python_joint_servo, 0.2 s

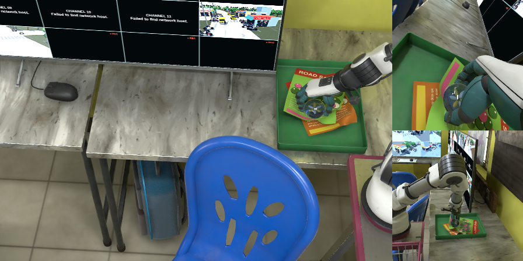R joints -53 -51 -126 139 31 -8 -106, 443 -467 32, 0 0 -100, 97 -26 0, 58, tips 15 10 124, 22 81 125, 4 84 126, -13 77 121. Camera 727 697 1490, 4 -59 -81, -100 -6 0
arm.servo_j([-0.926, -0.894, -2.191, 2.428, 0.540, -0.131, -1.848])
arm.gripper.move(0.058)
arm.move_thumb(0.015, 0.010, 0.124)
arm.move_index(0.022, 0.081, 0.125)
arm.move_middle(0.004, 0.084, 0.126)
arm.move_ring(-0.013, 0.077, 0.121)

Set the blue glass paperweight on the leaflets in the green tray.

arm.servo_j([-0.922, -0.912, -2.184, 2.445, 0.531, -0.161, -1.846])
arm.gripper.move(0.043)
arm.move_thumb(0.016, 0.032, 0.121)
arm.move_index(0.021, 0.070, 0.124)
arm.move_middle(0.004, 0.076, 0.124)
arm.move_ring(-0.013, 0.075, 0.121)
